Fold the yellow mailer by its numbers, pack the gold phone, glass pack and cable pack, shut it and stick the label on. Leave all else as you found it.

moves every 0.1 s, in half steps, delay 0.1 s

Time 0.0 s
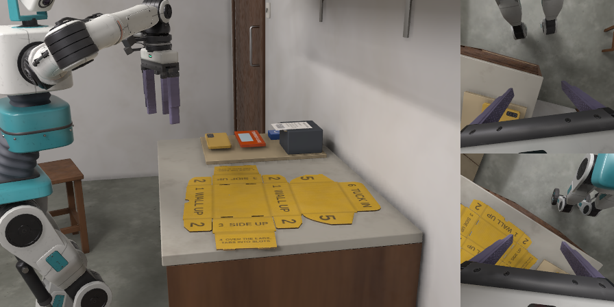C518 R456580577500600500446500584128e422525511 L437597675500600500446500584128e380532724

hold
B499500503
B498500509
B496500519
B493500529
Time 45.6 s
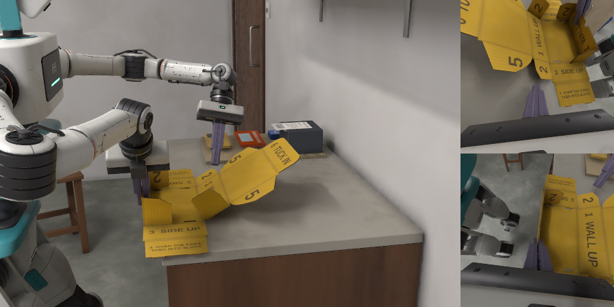C518 R449616524493587549599500515003e429558420 L491620588489584447403479487000e428558646

L479506443e499496502
L446492473
L431486491
L428482488
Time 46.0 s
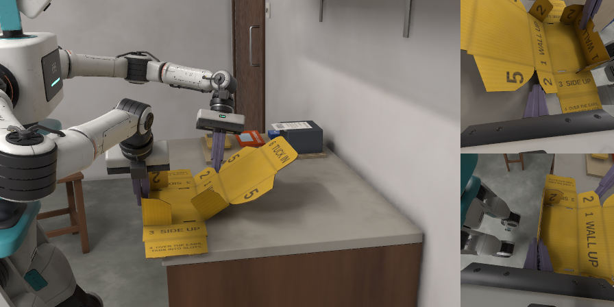C518 R449616524492587549599500516003e429558420 L483620578491585448403480485000e425557651

L435480484
R504500501 L447478482
L464474470
L479472454
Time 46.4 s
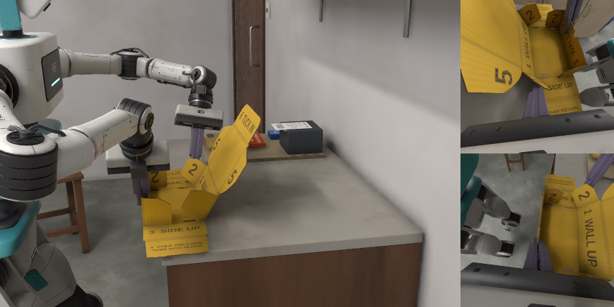C518 R449616525492587549599500516003e429558420 L471615573491585448403480485000e420555656

L498476444
L516482440
L528496442
L532510448
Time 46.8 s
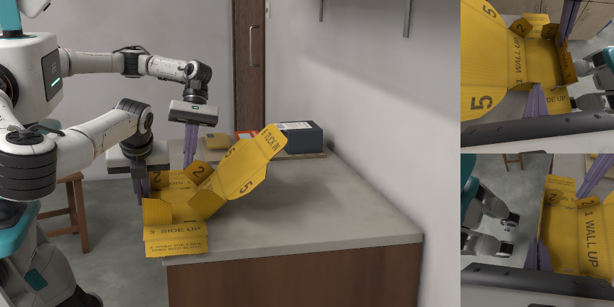C518 R449616524493587549599500514003e429558420 L473611562490585448403480486000e427554648

L530524460
L524532471
L513532483
L503528493
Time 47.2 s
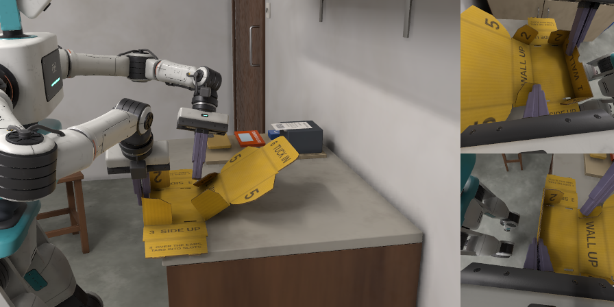C518 R449616524493587549599499514003e429558420 L479617554490585448403480486000e432557641

L501518498
L500504500
L492476499e500480506
L480450503
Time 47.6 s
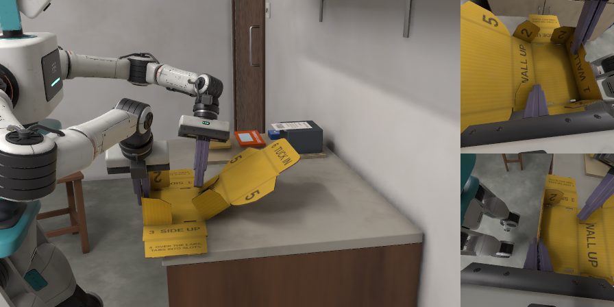C518 R449616524493587549599500514003e429558420 L478619554490585448403480486000e431556641

L461440524
L443446549
L434450561
L436454563
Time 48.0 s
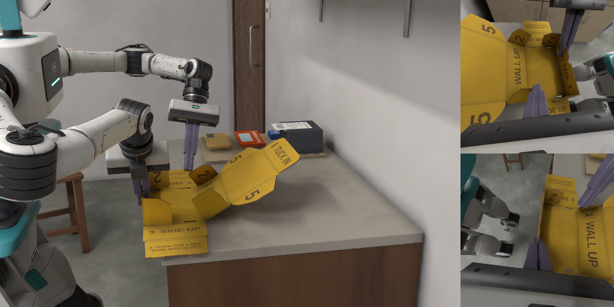C518 R449616525493587549599500514003e429558420 L467605562491585448403480485000e423550653

L440468569497502497500
L443486579493500491500
L448504587490500488500
L454512589490500486500
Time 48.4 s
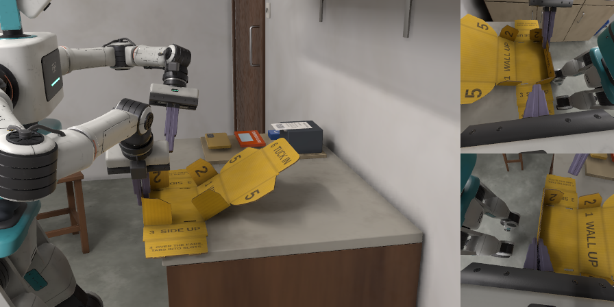C518 R449616525493587549599500515003e429558420 L456601577496583445402485485000e403550669

L456516588489500485500
L455520586489500483500
L458536578490500486500
L463554565493500489500
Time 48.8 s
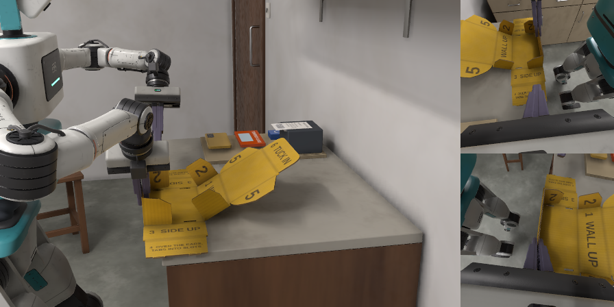C518 R449616525493587549599500515003e429558420 L445607598507578438401498486000e376550678

L474576541
L484590513498500499500
L494594483
L501582462e538522495
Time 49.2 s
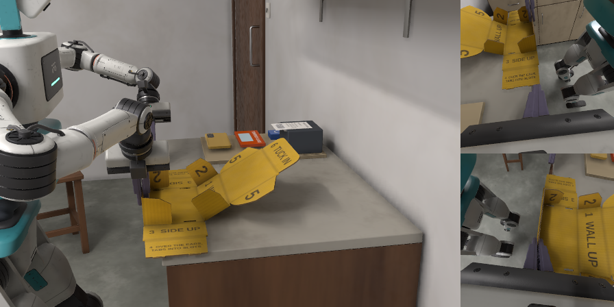C518 R449616524493587549599500515003e429558420 L441623602509576436401500485000e371553678

L503538463
L505492474
L502456484
L502432484
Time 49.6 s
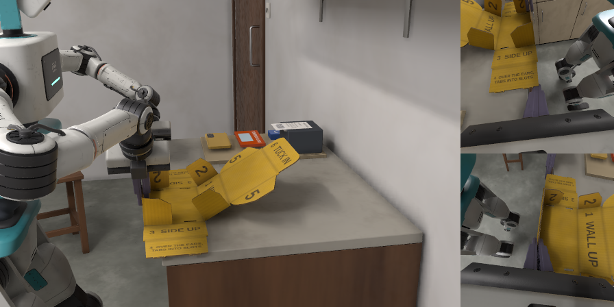C518 R449616524493587549599500514003e429557420 L442626596509576436401500485000e375553678

L509424476500500500500
L518424468
L529428457
L535434451
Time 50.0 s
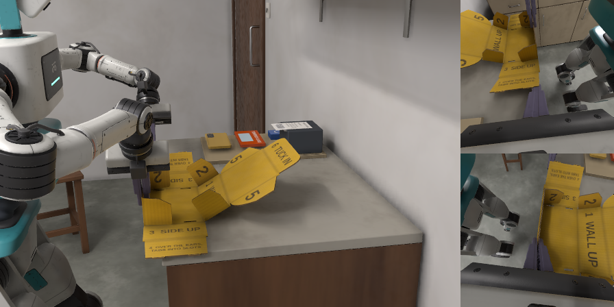C518 R449616524494587549599499514003e429557420 L444612591509577437401500485000e380551677

L537446446
L534458442
L526466441e564494477
L520474448e555488478
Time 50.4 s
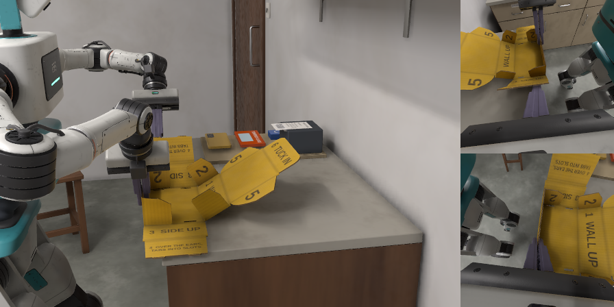C518 R449616524493587549599500514003e429557420 L452601579509577436401500485000e394551673

L512486468
L504496489
hold
hold
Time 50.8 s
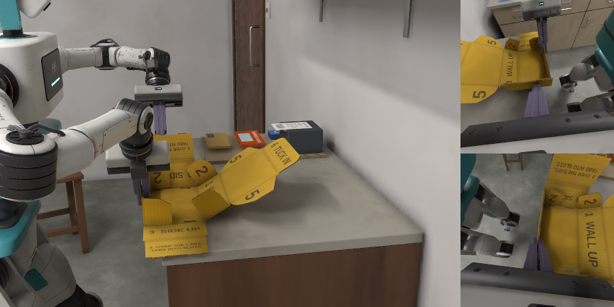C518 R449616524493587549599500514003e429558420 L454599573509577436401500485000e398550672

L503494482
L504490465
L504492474
L501498496
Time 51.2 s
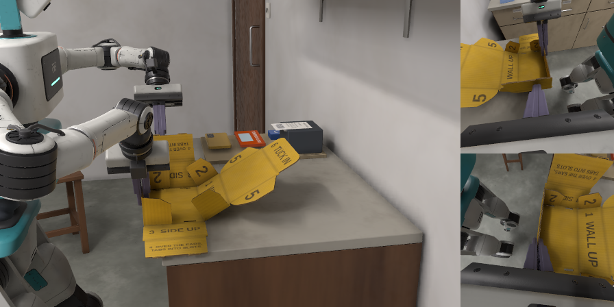C518 R449616524493587549599500515003e429558420 L455597568509576436401500485000e402550670

L496494533
L492482561
L494458555504500501500
L499444532508500501530
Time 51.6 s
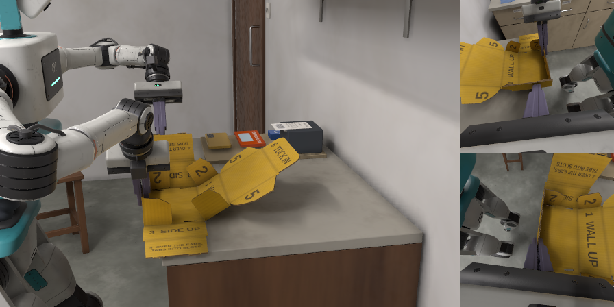C518 R449616525493587549599500514003e429558420 L453593578509577437401500485000e395548673

L497464486510500502500
L489496449510502502500
L485520430510502502500
L485530426508500501500e560492465
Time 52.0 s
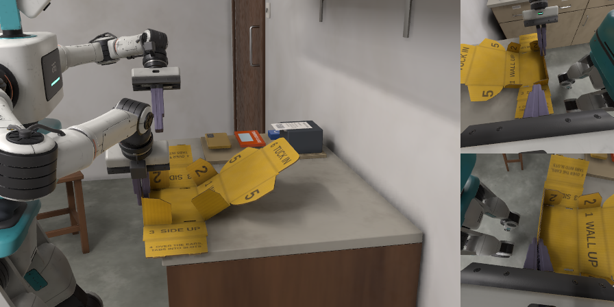C518 R449616525493587549599500515003e429558420 L452589572508581442401500486014e404545669

L483534425508500501500
L484534428508500501500
L484534428506500500500
L485536430506500500500
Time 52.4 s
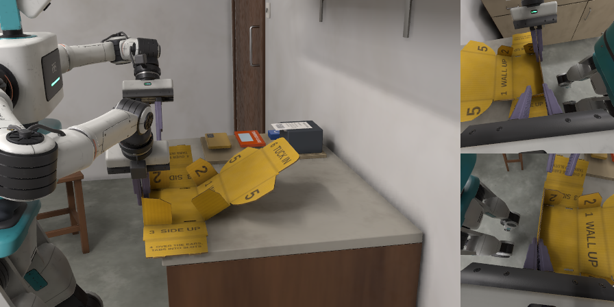C518 R449616525493587549599500515003e429558420 L448597553507585448401500486030e418544659

L489548445
L493562461504498501500
L496572482
L498572495e502532494
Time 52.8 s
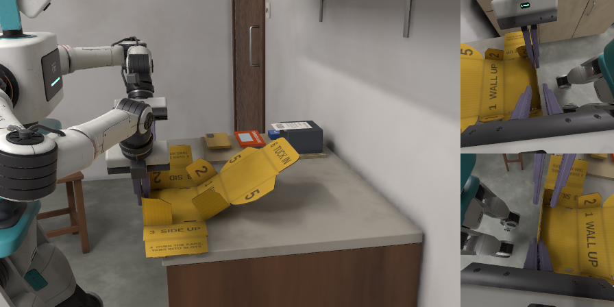C518 R449616525493587549599499515003e429558420 L446608544507587451401499485030e426550651

L499548502
hold
hold
L500498500500500500470
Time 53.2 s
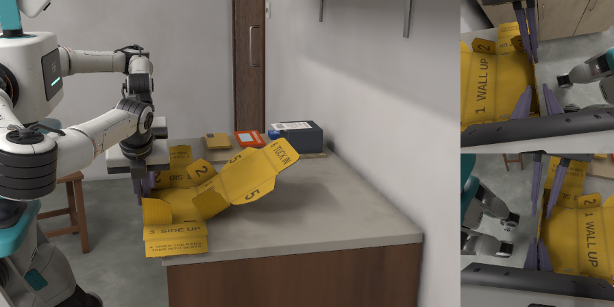C518 R449616524493587549599499515003e429558420 L446616544507587451401499485030e425552651

hold
hold
hold
hold
hold
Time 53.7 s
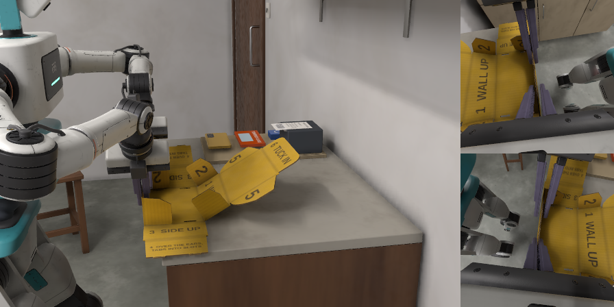C518 R449616524493587549599500515003e429558420 L446616544507587451401499485003e425552651

R500500500500500500515
L500500500500500500500
hold
hold
hold
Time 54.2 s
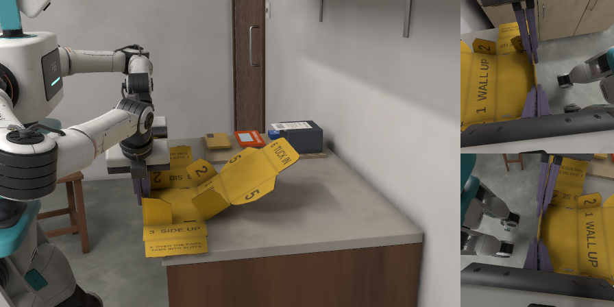C518 R449616524493587549599500515018e429558420 L446616544507587451401500485003e425552651

hold
R501496498
R501474485
R504450472
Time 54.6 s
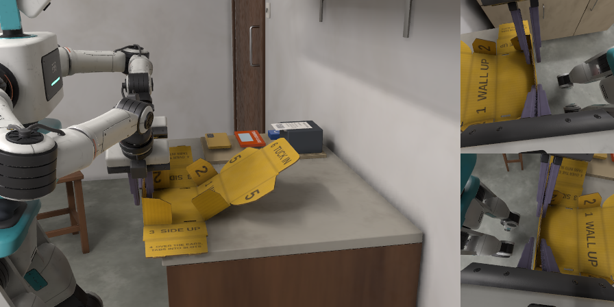C518 R449614523493587549599500515018e428556419 L446616544507587451401500485003e425552651

R506440466
R506444468
R503466480
R500488494
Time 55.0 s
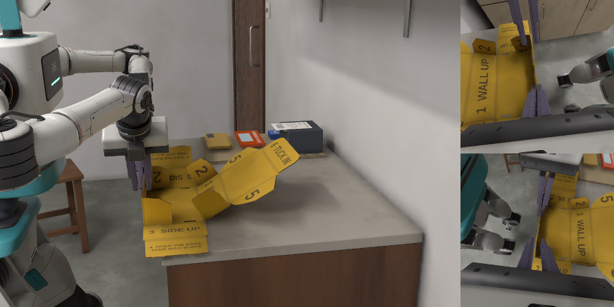C518 R450603517493587549599499514018e424552416 L446616544507587451401500485003e425552651

hold
hold
hold
R505496457504500501482
R510492416508500501500
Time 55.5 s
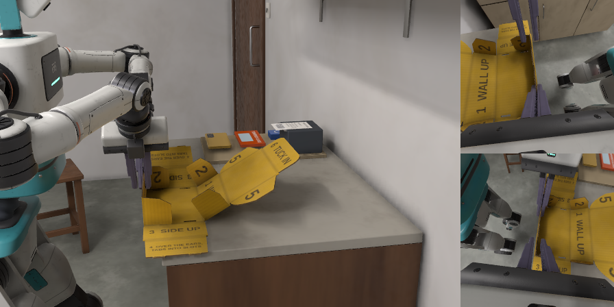C518 R451602514493586550599500515018e420551414 L446616544507587451401500485003e425552651

R515494399510500502500
R519500403510500502500
R527506405510500502500
R529512406510500502500
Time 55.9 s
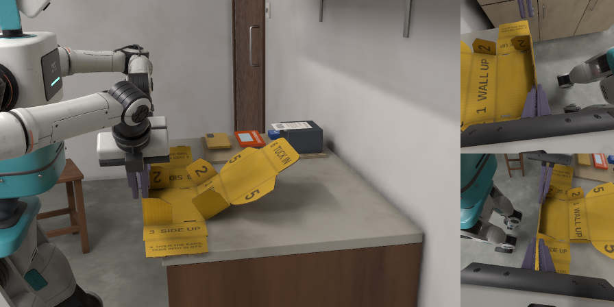C518 R454602495492582556599500514000e402546406 L446616544507587451401500485003e425552651

R531516407508500501500
R532520409508498501500
R524536419506498502500
R515556431504500501500
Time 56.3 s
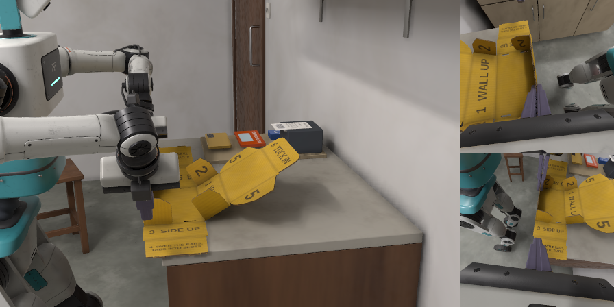C518 R461606474491578562599500515000e397544406 L446616544507587451401500485003e425552651

R504576456
R493590485500500500500
R489592517
R490580537
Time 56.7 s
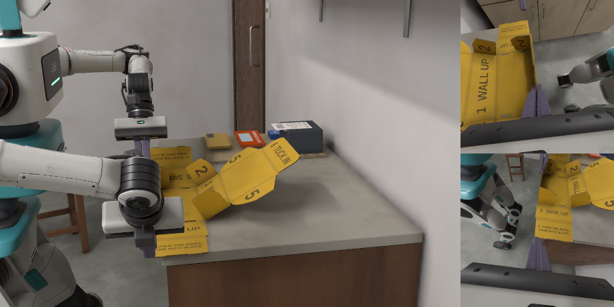C518 R461623467490576564599500515000e400547406 L446616544507587451401500485003e425552651

R492538538
R496490528
R498452516
R498432516
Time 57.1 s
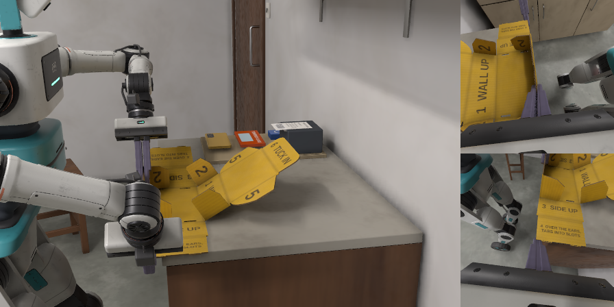C518 R460628474491577563599500514000e400547406 L446616545508587451401500485003e425552651

R504426525
R510426536
R517430547
R519434556
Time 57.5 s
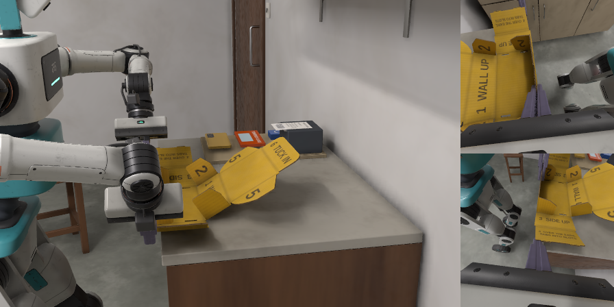C518 R461612480491577563599500514000e401546406 L447616544508587451401500484003e425552651

R519446563
R514458565
R508466563e538504512 Le501504498
R503474559
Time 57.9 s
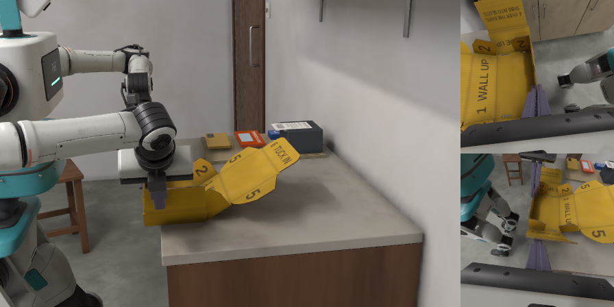C518 R464601493490577563599500515000e410549409 L446616544508587451401500485003e425552651

R499480553
R496486545
R498492527
R500496504
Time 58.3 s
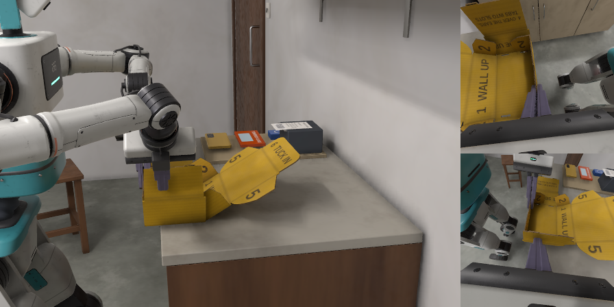C518 R464597504490577563599500515000e415550411 L446616544508587451401500485003e425552651

R507486464498500499500
R517470438494500498540
R531448456482500496540
R546438492472500496540
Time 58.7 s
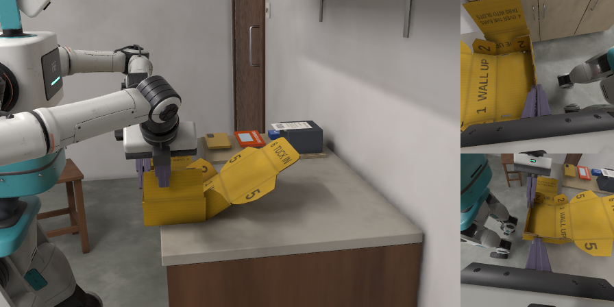C518 R467593496491579560599500514000e415548411 L446616544508587451401500485003e425552651

R569456522467500496540e605490556
R585482536467500496540e615484575 L504502501
R592496541470500495526e609482586 L518502503
R592502541472500496500e593480593 L537500505
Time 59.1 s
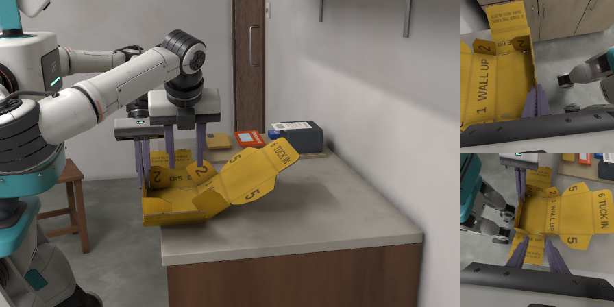C518 R482584501494591540599500515059e438545426 L447616544508587451401500485003e425552651

R592508541474500495500 L561500508
R591516543481500495500 L581502511
R592526541489502496500 L589502514
R588538539 L589502514
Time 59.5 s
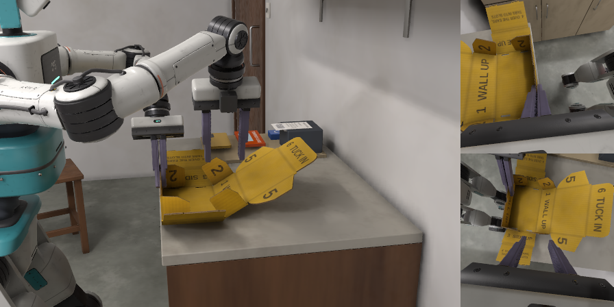C518 R502586510496597525599501515060e453542447 L461616546507587451401500486003e427553648

R573556532 L569502509
R555566523501500498500 L547500507
R533548510 L522500504
hold
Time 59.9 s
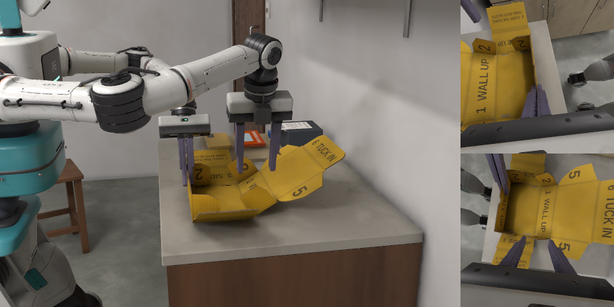C518 R516597516496597524599501515060e458545458 L475616549507587451401500485003e429553645

hold
L500500500
R502502501
hold
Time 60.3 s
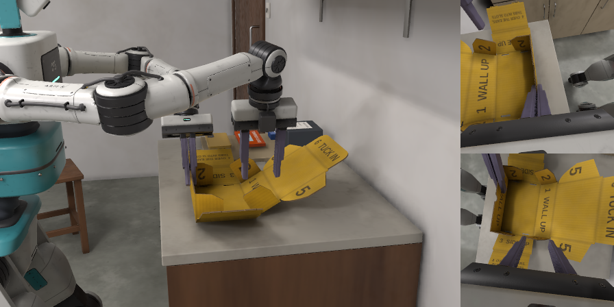C518 R517598516497597524599500514060e458545458 L475616549507587451401500485003e429553645

B504500500
B516500500
B527500500
B530500500
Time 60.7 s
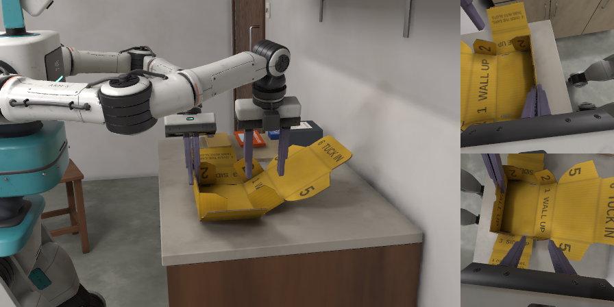C518 R522598517497597524599499514060e464545459 L481616549508587451401500485003e435553646

B521500500
hold
hold
hold
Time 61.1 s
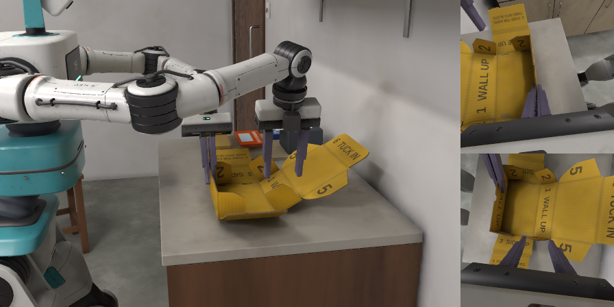C518 R528598518497597524599500514060e469545460 L486616550508587451401500485003e441553647

hold
hold
hold
R490532498 L500500500500500500500
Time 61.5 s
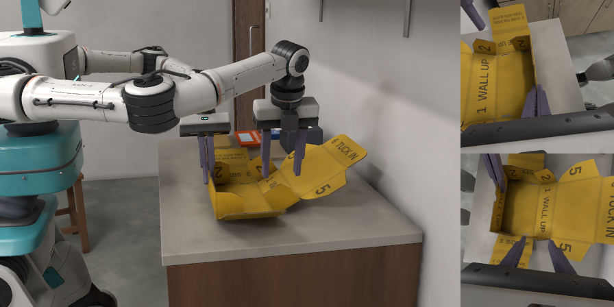C518 R528598518497597524599500514060e469545460 L486616550508587451401500485003e440553647

R479558499
R474542496
R472510496
R469498497
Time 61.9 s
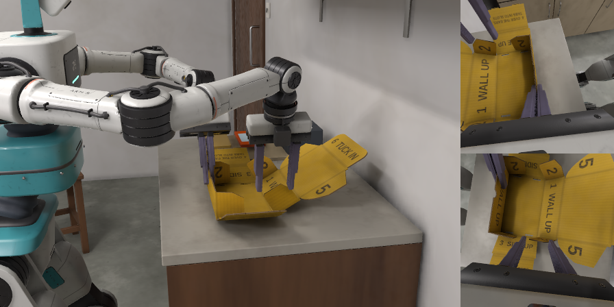C518 R523606517497597524599499514060e466550454 L486616550508587451401501485003e440553647

R469500497
R468502494
R464504493
R465508496
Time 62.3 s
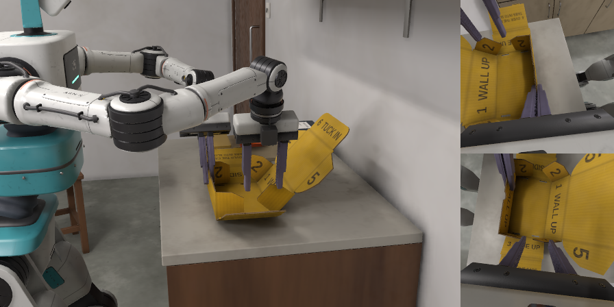C518 R516605516498597524599499514060e464550448 L486616550508587451401501485003e440553647

R470510495
R472514496
R472514496
R474518495
